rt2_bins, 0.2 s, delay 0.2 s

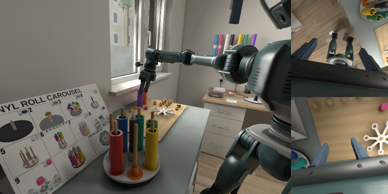R 434 -457 206, 16 -14 -98, -69 -73 -1, 58. L 400 115 503, 0 0 -100, 0 -100 0, 110. Base. Camera 699 343 426, -31 -91 -29, -95 32 4

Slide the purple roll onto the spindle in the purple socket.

0 121 92 124 126 127 104 120 128 128 128 128 128 128 0 128 128 128
